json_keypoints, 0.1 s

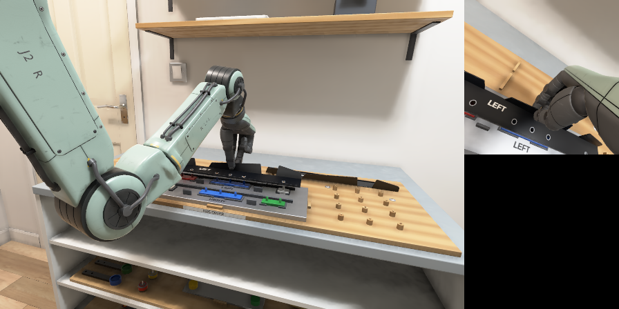R 579 246 81, 1 4 -100, 84 54 3, 0, tips 19 49 148, 30 62 150, 9 64 150, -14 52 67. Base. Camera 157 -350 312, 55 79 -27, 82 -57 3
{"arm": {"points": [577.8, 241.2, 201.0, 570.7, 240.9, 80.8, 587.4, 251.7, 81.5], "thumb": [18.8, 48.5, 147.9], "index": [29.9, 62.2, 149.9], "middle": [8.9, 64.5, 149.6], "ring": [-13.6, 52.0, 67.1]}, "base": [0.0, 0.0, 0.000]}

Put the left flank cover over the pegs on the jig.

{"arm": {"points": [573.2, 237.7, 199.1, 569.8, 239.9, 78.8, 587.1, 250.9, 80.2], "thumb": [25.6, 76.7, 135.6], "index": [26.2, 45.0, 141.8], "middle": [6.7, 49.3, 141.1], "ring": [-13.6, 52.0, 67.0]}}
